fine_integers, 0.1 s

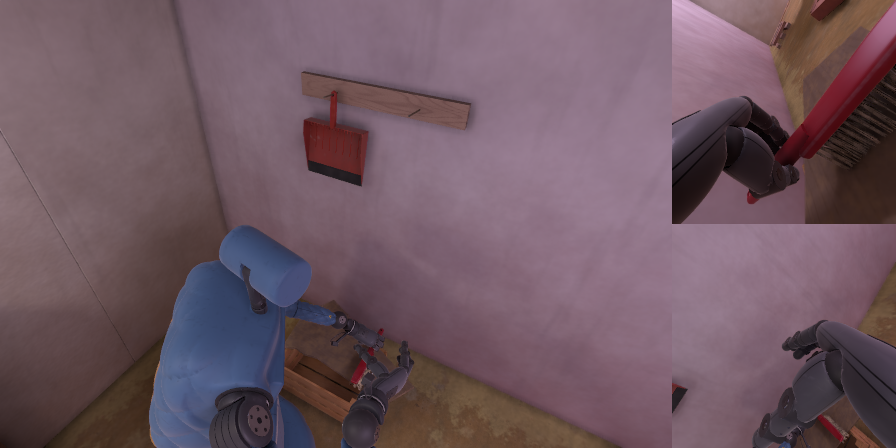R 477 -91 933, -14 98 -17, 96 9 -27, 96, tips 17 -13 122, 29 106 123, 6 107 125, -18 107 121. L 557 349 285, 37 23 -90, -80 57 -18, 16, tips 16 -28 123, 25 -60 124, 6 -61 125, -14 -63 120. Camera 332 -645 1780, 6 77 -63, 100 -8 -1
47700,-9140,93330,-13659,-11942,-8415,9600,1684,-1269,12194,2905,10595,12350,560,10699,12462,-1797,10678,12109,55658,34875,28462,-12819,23626,384,1584,1642,-2817,12311,2467,-5994,12447,560,-6108,12460,-1402,-6303,12040

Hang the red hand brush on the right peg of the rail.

47711,-9135,93321,-13666,-11940,-8408,9600,1682,-1267,12195,2905,10594,12350,560,10697,12462,-1797,10676,12109,55652,34844,28533,-12820,23627,376,123,2142,-6520,10609,2271,-3890,11475,560,-4921,11946,-1414,-5986,11952
